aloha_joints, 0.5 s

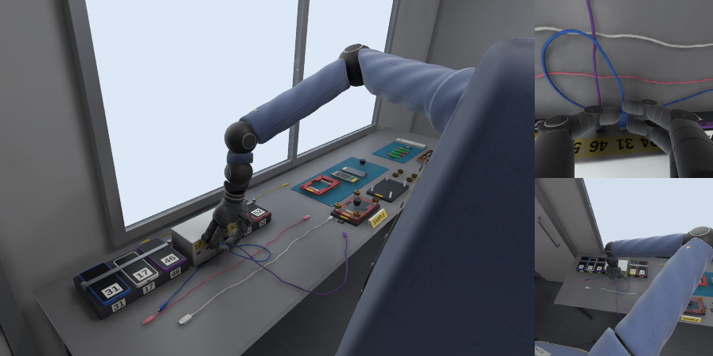R joints 95 36 -117 114 -58 -12 78, 690 -122 48, 13 11 -99, 4 99 12, 6, tips 0 -17 159, 15 7 161, -15 15 160. Torso joints 743. Base. Camera 39 439 707, 59 -68 -44, -74 -67 4
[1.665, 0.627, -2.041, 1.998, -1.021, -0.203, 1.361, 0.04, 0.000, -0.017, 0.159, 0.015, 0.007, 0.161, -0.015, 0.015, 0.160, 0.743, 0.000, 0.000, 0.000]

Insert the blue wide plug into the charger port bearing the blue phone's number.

[1.664, 0.626, -2.040, 1.991, -1.020, -0.202, 1.356, 0.00, 0.000, -0.013, 0.156, 0.015, 0.002, 0.158, -0.015, 0.012, 0.159, 0.743, 0.000, 0.000, 0.000]
